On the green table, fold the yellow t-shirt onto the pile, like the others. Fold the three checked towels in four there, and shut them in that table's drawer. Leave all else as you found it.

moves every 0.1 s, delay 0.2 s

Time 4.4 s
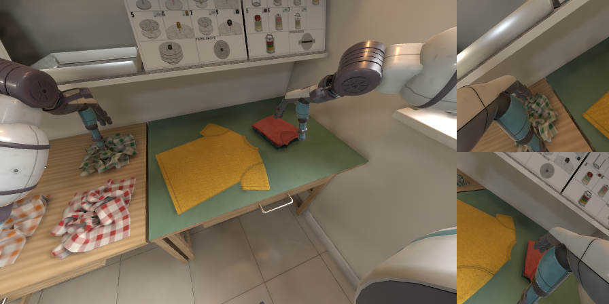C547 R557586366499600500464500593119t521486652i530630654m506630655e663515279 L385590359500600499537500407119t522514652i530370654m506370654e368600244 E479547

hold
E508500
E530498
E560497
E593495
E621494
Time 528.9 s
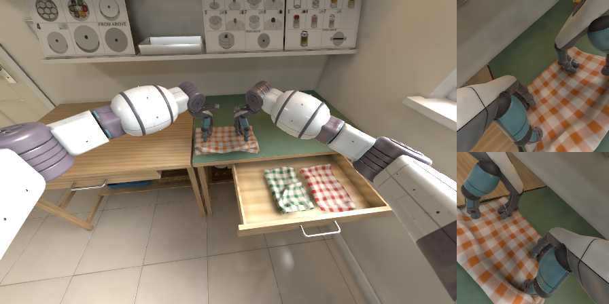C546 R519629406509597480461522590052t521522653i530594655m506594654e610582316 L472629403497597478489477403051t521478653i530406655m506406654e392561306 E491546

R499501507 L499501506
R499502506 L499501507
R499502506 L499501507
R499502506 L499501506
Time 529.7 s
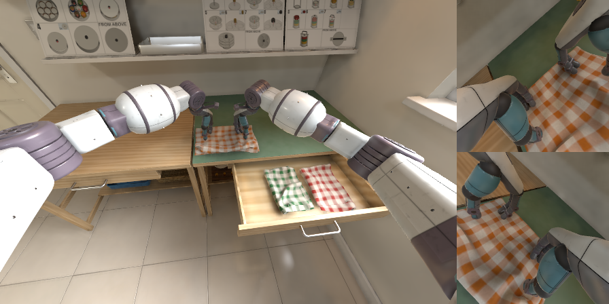C546 R519629411509598480461522590051t521522653i530592654m506594654e606582318 L471630408497597477488477403051t521478653i530406655m506406654e395562307 E491546

R499503507i500505501 L499501506
R499503507 L499502506
R499503507i500507500m500502500 L499502507
R500503507m500503500 L499502507
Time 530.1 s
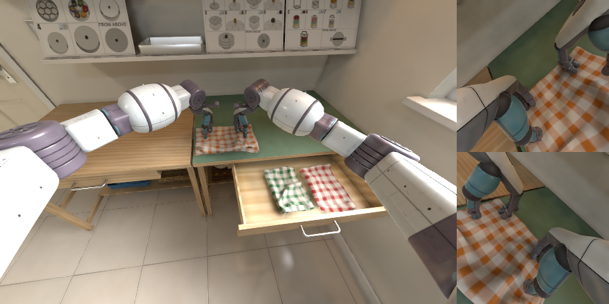C546 R519629414509598480461522590050t521522653i530591654m506593654e605582320 L471630411497597478488477403051t521478653i530406655m506406654e397562309 E491546

R500503508i500508501 L500501507
R500502507 L500501506i500499500
Ri500507501
R500503501i500507501
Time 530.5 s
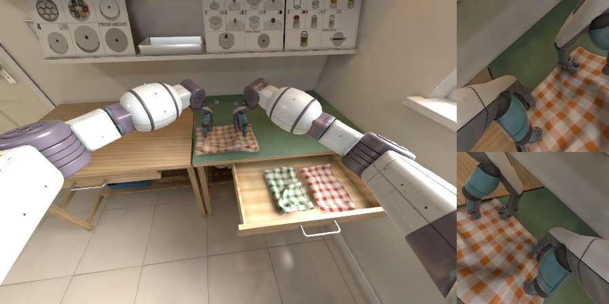C546 R519629417509598480461522590052t521522653i530593654m506594654e603581321 L471630414497597477488477403051t521478653i530407654m506406654e399562310 E491546

Rm500501501
Li500498500
L499499500
L499495499
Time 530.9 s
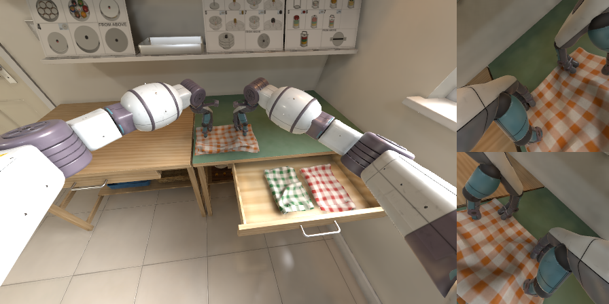C546 R518629417509598480461522590053t521522653i530594655m506596655e602581321 L471630414497597478488477403051t521478653i530406654m506406654e399562310 E491546

Rm501500500 L499493497
L500494495i500501500
L499496492
L499499489500500500500
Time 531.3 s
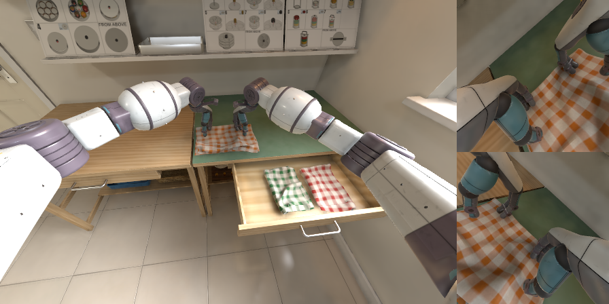C546 R518629417509598480461522590053t521522653i530594655m506595655e602581321 L471628413497597478488478403052t521478653i530405654m506406654e398561309 E491546

Ri501506500m499500500 L498501487
L498502486
Rm499499500 L498502487
L499503490
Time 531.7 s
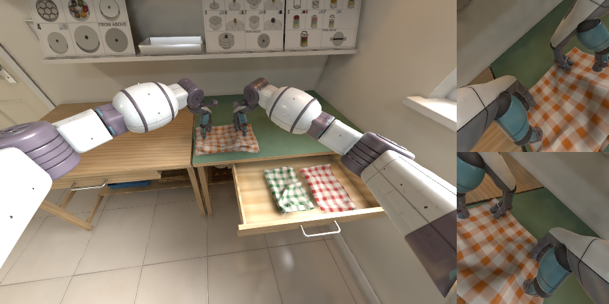C546 R518629417509598480461522590053t521522653i530594655m506595655e602581321 L470627409497598478489478403052t521478653i530406654m506406654e394562307 E491546

L500505493e495499497
L500508494
L499507496
L499505499
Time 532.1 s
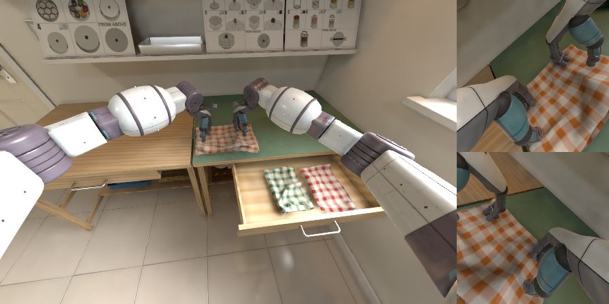C546 R518629417509598480461522590052t521522653i530595654m506594655e602581321 L470629403497598478489478403052t521478653i530406654m506406654e390562305 E491546

hold
Ri500505501
hold
hold
hold
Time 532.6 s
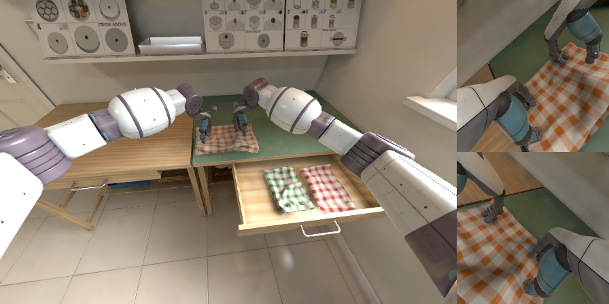C546 R518629417509598480461522590052t521522653i530594655m506594655e602581321 L469630403497598478488478403052t521478653i530406654m506406654e390563304 E491546

L500501501
hold
L500502501
hold
L499501501
hold
R500503501
hold
R500502501i500505500 L500502500
hold
Li499499501
L500502501
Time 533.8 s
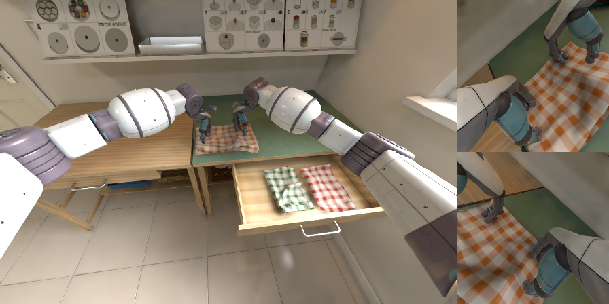C546 R518629417509598480461522590052t521522653i530595655m506594655e602581321 L469630403497598478488478403051t521478653i530406654m506406654e390563304 E491546

R500501502 L500502503
R500502503 L499503506
R500502503i500503501 L498503508i500497500
R499502503i500502501 L499502507
R499502503 L500503507i501495500
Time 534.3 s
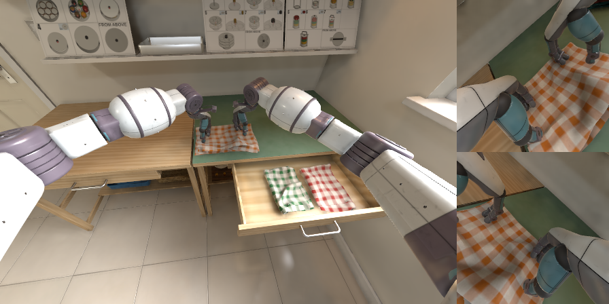C546 R518629418509598480461522590053t521522653i530596654m505594655e602581321 L469630404497598478488478403050t521478653i529408655m506406654e390563305 E491546

R499503503 L500503507
R500503503i500503500 L500503507i501495500m500499500
R500502504 L499503508i500494500
R500502504 L499503508
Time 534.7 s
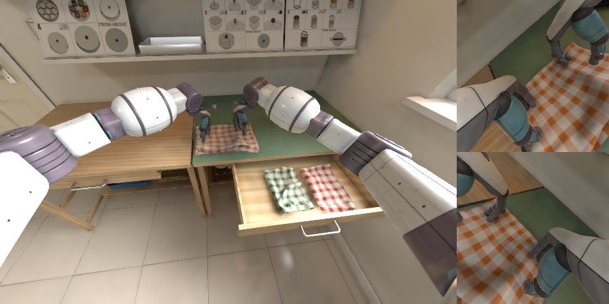C546 R518629419509598480461522590052t521522653i530594655m505594655e601581322 L469630406497598478488478403050t521478653i530408654m506406654e392563306 E491546

R499503503 L499503507
R499503503 L499503507i500494501
R500502503 L499503508
R500502504 L499503508m500498501
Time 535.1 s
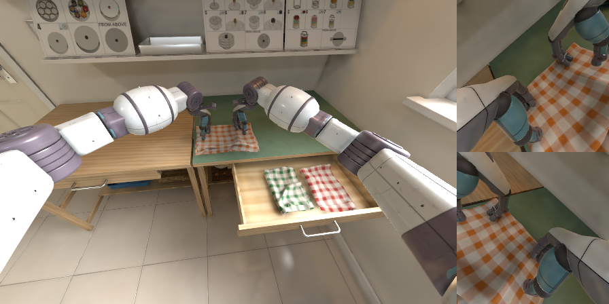C546 R518629420509598480461522590052t521522653i530594655m505594655e600581322 L469630410498598478488478403051t521478653i530407654m506406654e394563307 E491546

R500503504 L499503508
R500503503i501503500 L499503508i500494501
R500503503 L500503508
R500503504 L499503508
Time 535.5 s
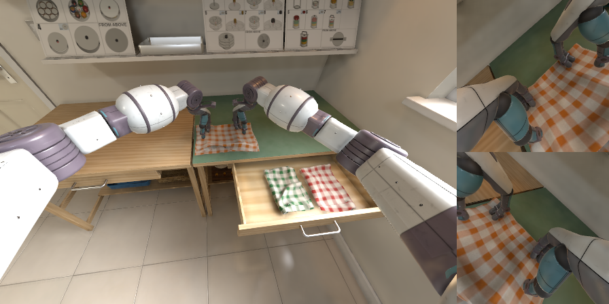C546 R518629421509598480461522590052t521522653i530594655m505594655e599581323 L468630412498598478488478403052t521478653i530406654m506406654e396563308 E491546

Ri500504500 L499504507
R499503502 L500504505
Rm501501499 Lm500499500
hold
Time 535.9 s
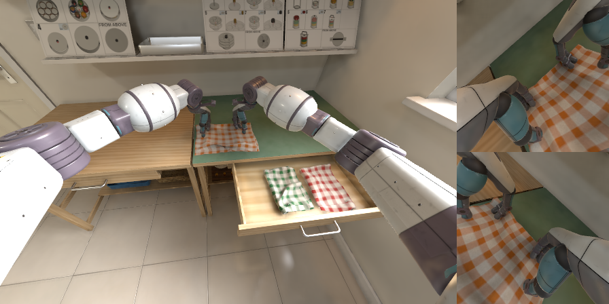C546 R518629422509598480461522590052t521522653i530594654m506594655e598580323 L468630415497598478488478403052t521478653i530406655m506405655e398563309 E491546

Ri500504501m501502500
R500502501m500501501
R500501501i500505501 L500502501t500501500i501494500
R501493499500498500500 L501494501500502500500
R502484497500497500500t500499500 L503485500501504500500i500494500
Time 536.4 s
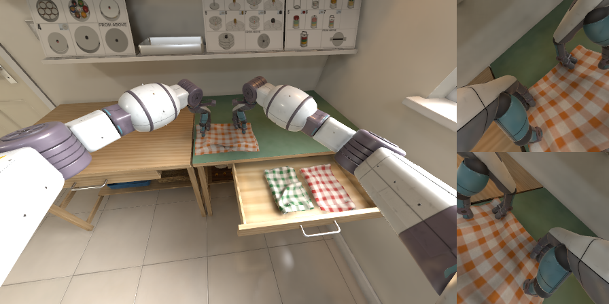C546 R518629422509598480461522590053t521522653i530594654m506595654e598580323 L468630416497598478488478403052t521478653i530406655m506405655e399563309 E491546

R503481494501495501500i499500500 L504481499501505500500i499500500
R504484491501494501500i500498499 L505483498501506500500t500501500i499503500
R506488489501493501500i500497499 L506487498501507500500i500504500
R507490488501491501500i500498500 L506489500501508500500i500503500
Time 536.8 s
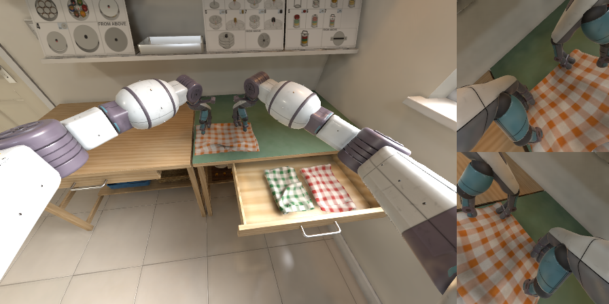C546 R518623420509598481457521588055t521521653i530598655m506595655e601579322 L469625415496598480484479404056t521479653i530400655m506405655e398561308 E491546

R510491486502490501500 L507490500501509500500
R511490483502488502500t500499500m500501499 L509490500501510499500t500501500
R514490479502486503500m500501500 L511490499501511499500e503494503
R515491476502485503500 L512491500501513499500
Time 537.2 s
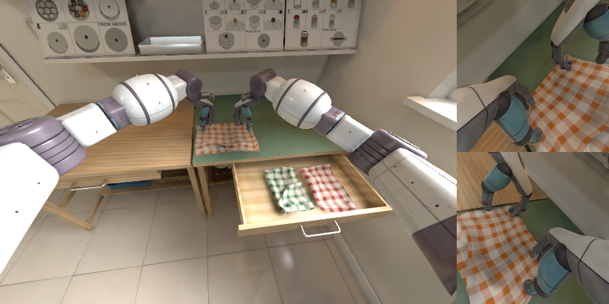C546 R522619415510598486446518582054t521521653i530596655m506595655e608578319 L471620415494598482472481406054t521479653i530404655m506405655e398560309 E491546

R515493475502484503500 L514492500501514499500
R514495475501483503500e526497484 L516493500502514499500m500499500
R512496476501483503500 L517495501502515499500
R510496477501483504500 L518496501502516499500
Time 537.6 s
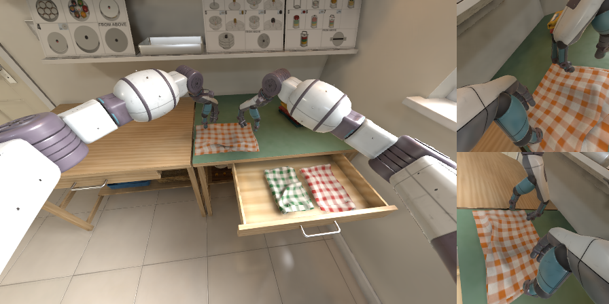C546 R527615406509599492428512569055t521520653i530596655m506596655e619578312 L477616415492599485454483413055t521480653i530404655m506405655e399558310 E491546

R507499478501483504500 L520498501501516499500
R505500480501483504500 L522500501501515498500
R504501482500484504500 L524501501501515498500
R503501484500485504500 L527502501502515498500e519501507
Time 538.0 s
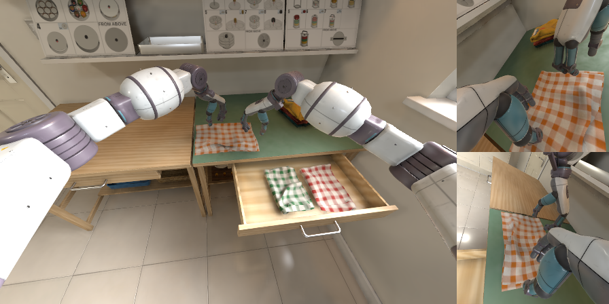C546 R532613396506600498413506549055t521520653i530596655m506596655e628578305 L485614415490599490435486425055t521480653i530404655m506404655e404559312 E491546

R502501485500485504500 L529502502502515498500
R502501486500486503500 L530501503501514498500
R502501488500487503500 L530502502501513498500
R502501489499488503500 L529501503501513498500
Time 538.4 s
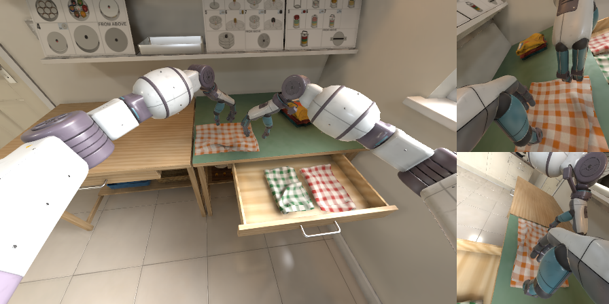C546 R533613388501600500404500527055t521520653i530596655m506596655e632579302 L496615416491599494419490442055t521480653i530404655m506404655e413561315 E491546

R501502489499488503500 L529502503501512498500
R501502491500489503500 L529502503501511498500
R501502492499490503500 L527503502501511499500
R500502493499491502500 L526503502501511499500
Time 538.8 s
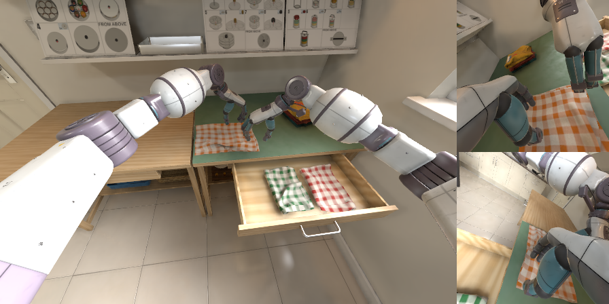C546 R533614383496600501400496508055t521520653i530596655m506596655e632581300 L509615417494600497409493459055t521480653i530404655m506404655e426563318 E491546

R499503494499491502500 L526503502501510499500
R499503495500492502500 L524503502500508499500e531495503
R500502497500495501500 L515502501500505499500e519495502
hold
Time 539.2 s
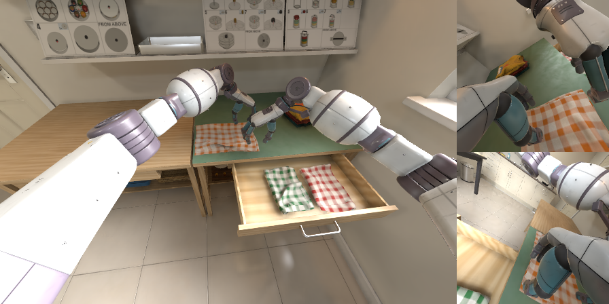C546 R533615380492600499401492494055t521520653i530596655m506596655e631583300 L521617418495600499403495475055t521480653i530404655m506404655e440563320 E491546

hold
L499500500
R500500500
hold
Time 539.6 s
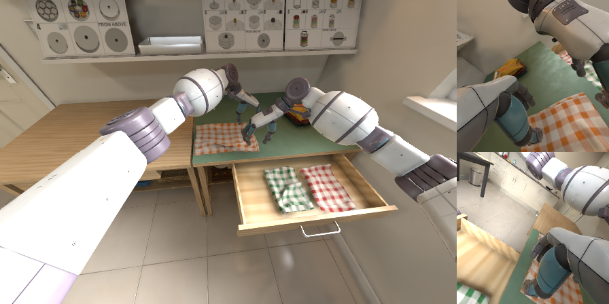C546 R533615379491600499401491489055t521520653i530596655m506596655e631583300 L525617419496600499402496479055t521480653i530404655m506404655e445562321 E491546

L501500500
L501499500
hold
hold
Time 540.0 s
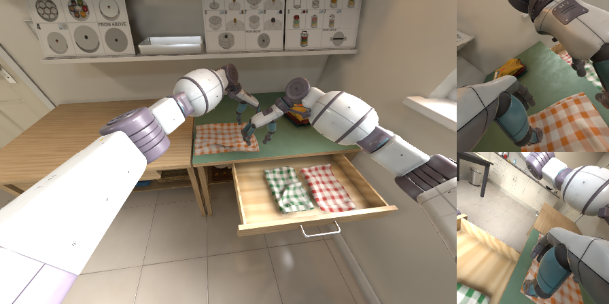C546 R533615379491600499401491489055t521520653i530596655m506596655e631583300 L525617419496600499402496479055t521480653i530404655m506404655e445562321 E491546

hold
B504499500
B515499499
B527499499
B530500499
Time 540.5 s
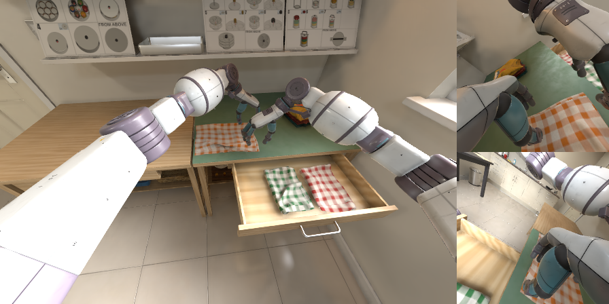C546 R533615379491600499401491489055t521520653i530596655m506596655e631583301 L525617419496600499402496479055t521480653i530404655m506404655e445562321 E491546

B520500499
hold
hold
hold
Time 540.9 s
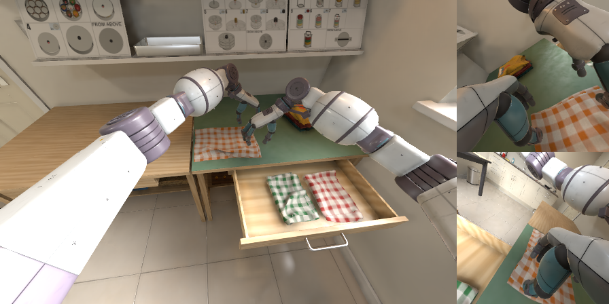C546 R533616378491600498401491489055t521520653i530596655m506596655e631583298 L525618418496600498402496479055t521480653i530404655m506404655e446561318 E491546

hold
hold
hold
hold
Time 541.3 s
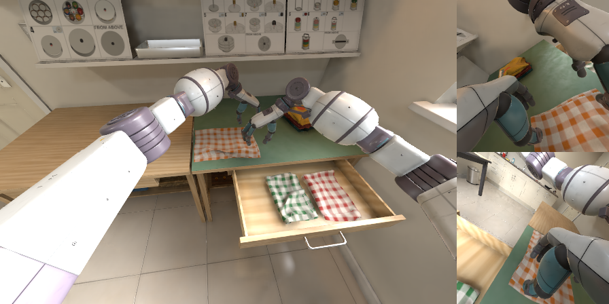C546 R533615380491600499401491489055t521520653i530596655m506596655e631583301 L525616419496600499402496479055t521480653i530404655m506404655e445562322 E491546

L501497498
hold
hold
R499504502 L501504501
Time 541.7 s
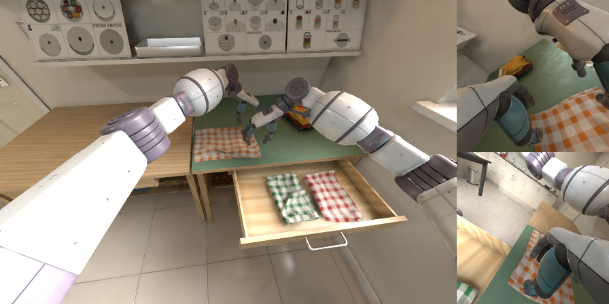C546 R533615379491600499401491489055t521520653i530596655m506596655e631583301 L525617419496600499402496479055t521480653i530404655m506404655e445562321 E491546

R498507502 L504507500
R497510501500500499500 L506510500e505498500
R496512502 L506512501e505495500
R496514502500500499500 L505513501e504495500
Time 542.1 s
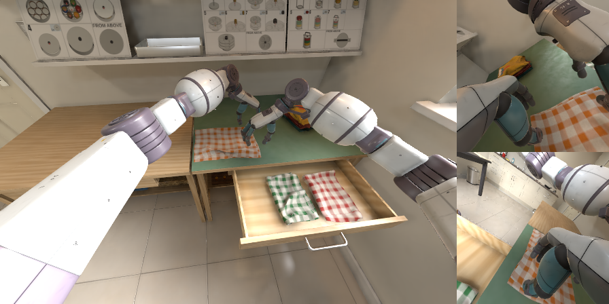C546 R533616379491600499401491489055t521520653i530596655m506596655e631584300 L525618419496600499402496479055t521480653i530404655m506404655e446562321 E491546

R497516501 L505516500e505500499
R497516501 L504516501e507505498
R498515500 L503516500e506506498
R499513500 L502514500
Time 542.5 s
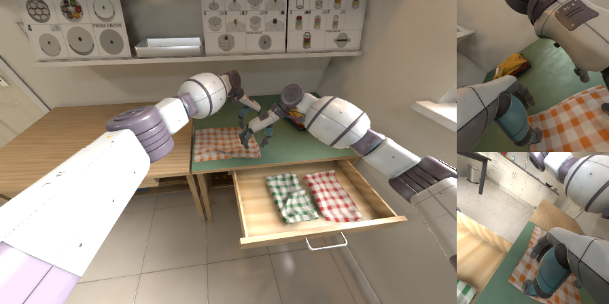C546 R531623380493600499401493489055t521520653i530596655m506596655e629586301 L528624419496600499402496479055t521480653i530404655m506404655e449561321 E491546

R500512500 L501512501
R499508500 L501508500
hold
R500500500
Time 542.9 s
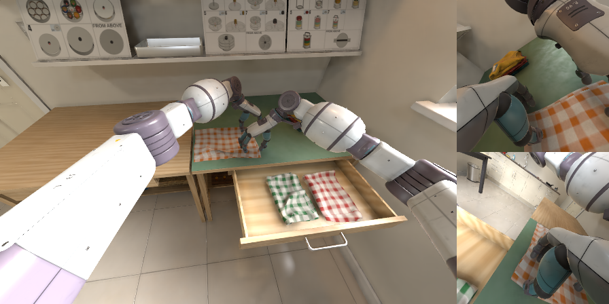C546 R530629380493600499401493489055t521520653i530596655m506596655e628588300 L529630419496600499402496479055t521480653i530404655m506404655e452563321 E491546

hold
hold
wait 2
L498500500
hold
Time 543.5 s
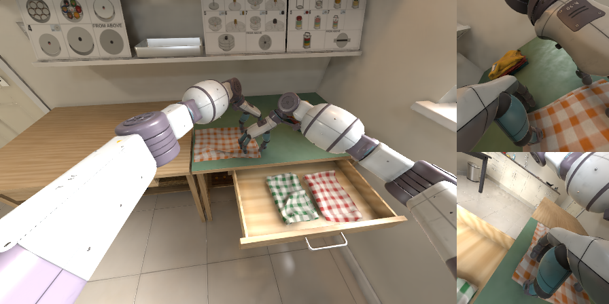C546 R530630380493600499401493489055t521520653i530596655m506596655e628589300 L529631419496600499402496479055t521480653i530404655m506404655e452564321 E491546

hold
hold
L500501500
R499501500 L500502500
R499503500 L500503500
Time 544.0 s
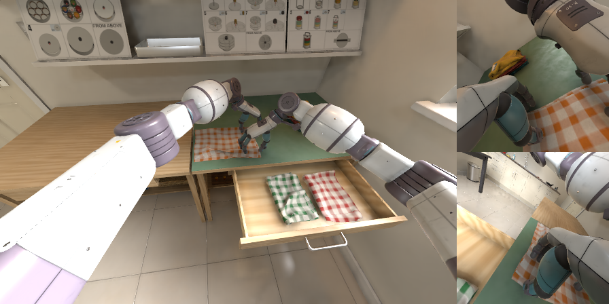C546 R530630380493600499401493489055t521520653i530596655m506596655e628589300 L529631419496600499402496479055t521480653i530404655m506404655e452564321 E491546

R500504500 L500504500
R500504500 L500504500
R500505500 L500505500i500499500
R499506500t500502501i500498500m500498500 Lt500498500i500501500m500502500
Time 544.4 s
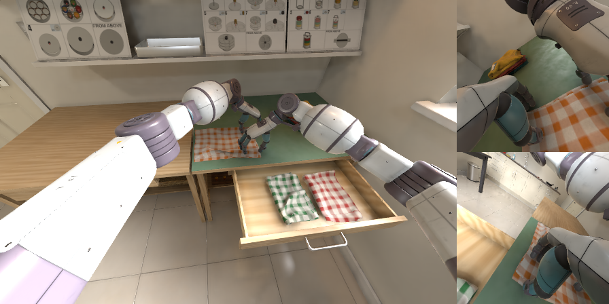C546 R530630380493600499401493489055t521520653i530596655m506596655e628589300 L529632419496600499402496479055t521480653i530405655m506404655e452564321 E491546

Rt501506499i500495499m500497499 L499505500t500497500i500502500
R498505500t501513499i500492499m500496499 L498505500t501492499i500505499m500503499
Rt502519497i500489498m500494498 L497505500t501488498i500509499m500505499
R497504500m500495499 L496504500500500501500
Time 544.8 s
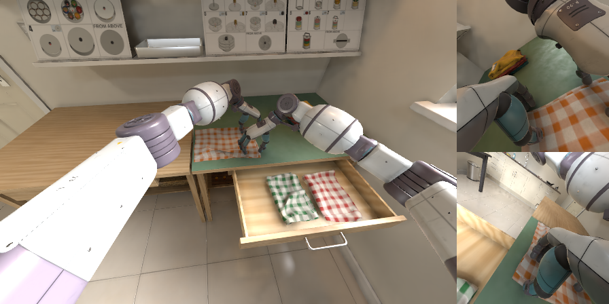C546 R530631381494600499401494489054t521520653i530594655m506595655e627589301 L529632419497600499402497479054t521479653i529405654m506404655e452565321 E491546

R496504500t502516497i500493499m500495499 Lt500489499i500511499m500505500
R496503500t501510498i500495499m500495500 L495504500t500495500m500503500
R496503500t500507499i500495500m500495500 L496504500t500493500i500510499m500504500
R497503500t500507499m500496500 L496504500t500492498i500511498m500505499
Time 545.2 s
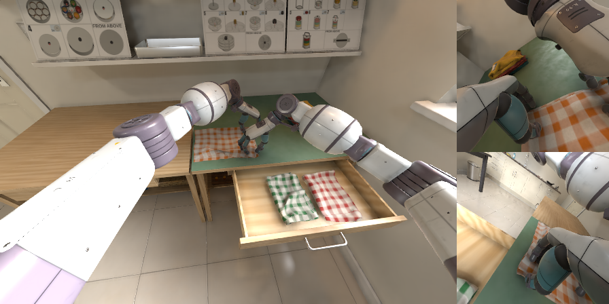C546 R529631381494600499401493489030t522536651i529583653m506589653e627589301 L528632419497600499402497479037t522467651i529409654m506409654e450565321 E491546

R498503500t500507499i500496500m500496500 L496504500i500511498m500506499
R497504500t500507499i500495499m500496500 L496504500t500493498i500509498m500506499
R496504500t501508499i500495499m500495500 L497504499
L497504499t500496500i500505500m500503500
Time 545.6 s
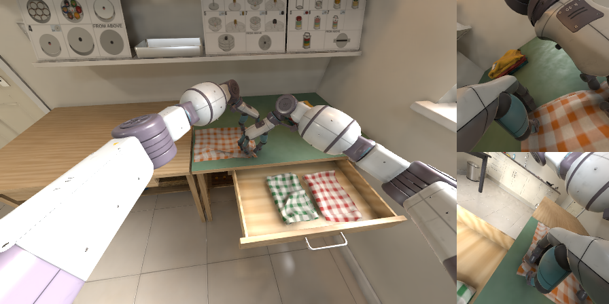C546 R528631381493600499401493489021t522540651i529579653m506584653e626590301 L527633419497600499402497479021t522458650i529419653m506415653e449565321 E491546

R497505500t501508498i500496499m500496499 L496504500i500505500m500503500
R497505500t501507498i500495499m500496499 L496504500t500497500i501506500m500503500
R497504500t501506499 L496505500t500497500i500507499m500504500
R497504500i500497500 L496505500t500496500i500508499m500504500
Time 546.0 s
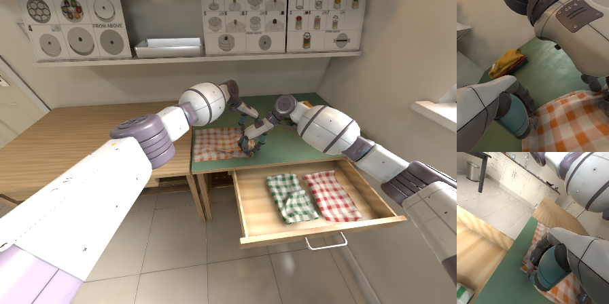C546 R528631380493600499401493489013t522544650i529575652m506580653e626590301 L527633419497600499402497479013t522454649i529422653m506419653e448565321 E491546

R498504500m500498501 L495505500i500508498
R498504500t501504499i500497500m500497501 L495505500t500496499i500508498m500504499
R497505500 L495505500t500496499i500508498m500504499
R497505500t501505499i500496500m500497500 L495505500m500504499
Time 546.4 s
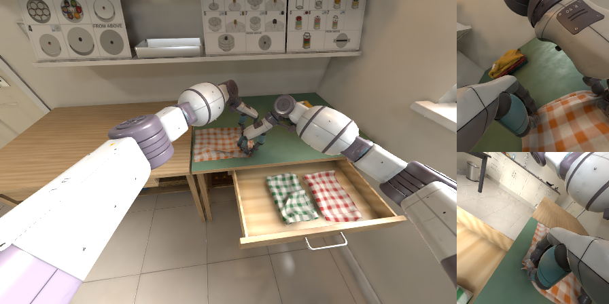C546 R526632380493600499401493489005t522549650i529572652m506577652e625590301 L526633419497600499402497479006t522450650i529425653m506423653e447566321 E491546

R497505500t501506499 L495505500t500496499
R497505500i500496499m500498500 L495505500i500507498m500503499
R497505500t501508498i500496499m500497500 L495505500
R497505500 L495505500t501496499i500508498m500503499
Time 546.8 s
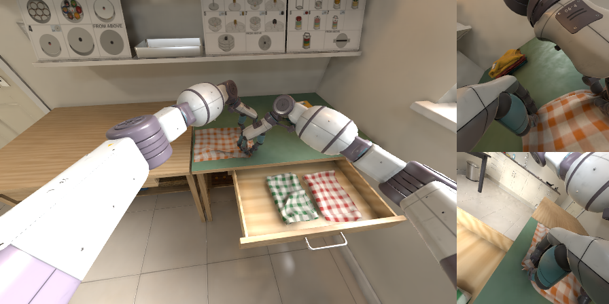C546 R526631380493600499401493489003t522548650i529569652m506574652e625590302 L525633418497600499402497479002t522449650i529427653m506425653e446566321 E491546

R496505500
Rt501508498i500495499m500497500 L496505501m500503500
L496505501i500508498m500503500
R498505500 Lt500496499i500509498
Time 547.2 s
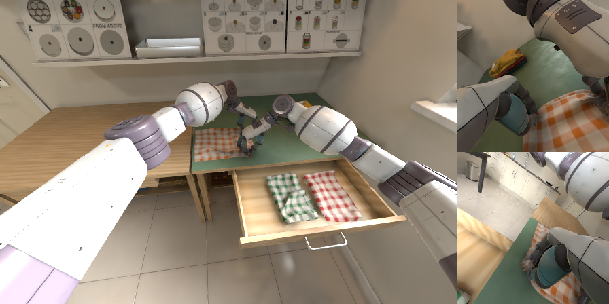C546 R525631380493600499401493489002t522548651i530569653m506573653e625591302 L524633418497600499402497479001t522448649i529427653m506426653e445566321 E491546

R498505500t501510497i500494498m500497499 Lm500504499
Lt500495499i500509497
Rm500497499 Li500509497
Lt500494498i500510497m501503499
Lm501504499
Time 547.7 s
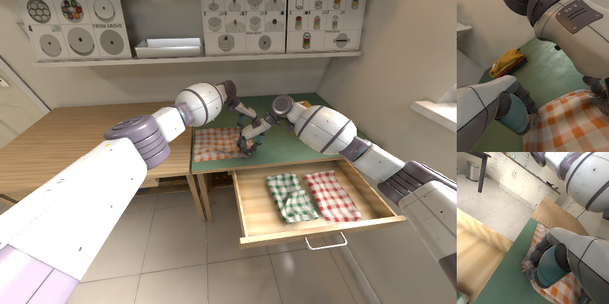C546 R525631380493600499401493489002t522548651i530569653m506572653e624591302 L524632418497600499402497479000t523448650i530428654m506428653e445566320 E491546

hold
L497506500
Lt501494498
R498504501 L497505500
R498501501 L497502500i500510497
R498497500m500497499 L497498500
R498494500 L497494500
